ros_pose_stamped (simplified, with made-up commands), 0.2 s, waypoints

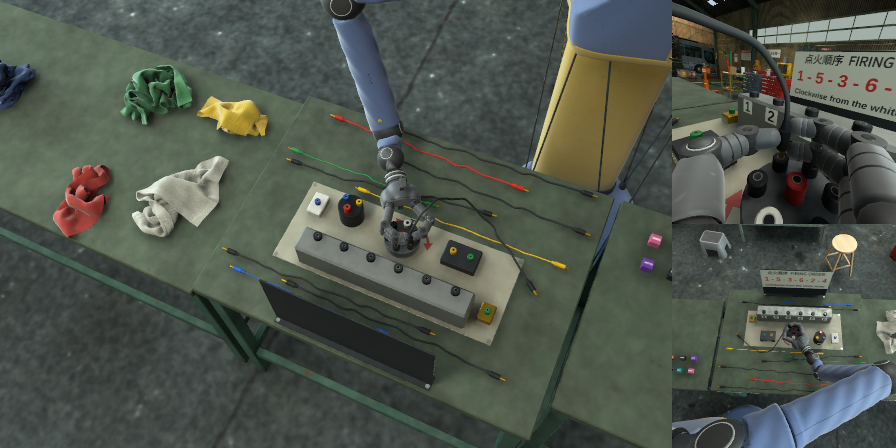R 645 -505 963, 91 40 -5, 41 -91 6, 7, tips 0 -15 158, 15 14 160, -15 14 160. Base. Camera 1452 -347 2623, -43 -20 -88, -25 96 -9
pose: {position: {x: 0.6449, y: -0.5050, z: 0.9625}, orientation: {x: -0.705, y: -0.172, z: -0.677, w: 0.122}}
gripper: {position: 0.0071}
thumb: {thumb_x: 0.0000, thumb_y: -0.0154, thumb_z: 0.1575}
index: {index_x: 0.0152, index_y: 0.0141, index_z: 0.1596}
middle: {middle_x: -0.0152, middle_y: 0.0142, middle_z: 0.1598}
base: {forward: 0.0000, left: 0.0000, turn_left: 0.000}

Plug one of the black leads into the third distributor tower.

pose: {position: {x: 0.6453, y: -0.5048, z: 0.9590}, orientation: {x: -0.705, y: -0.172, z: -0.677, w: 0.122}}
gripper: {position: 0.0000}
thumb: {thumb_x: 0.0000, thumb_y: -0.0085, thumb_z: 0.1535}
index: {index_x: 0.0152, index_y: 0.0075, index_z: 0.1562}
middle: {middle_x: -0.0152, middle_y: 0.0077, middle_z: 0.1565}
